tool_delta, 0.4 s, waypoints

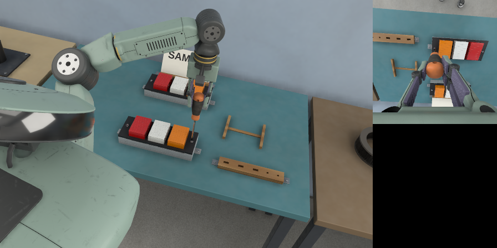R 100 668 784, 0 100 0, -98 0 18, 31. Base. Camera 894, 7 70 71, 100 -10 0

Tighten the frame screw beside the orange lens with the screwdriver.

R502504499500500396469 B500500500
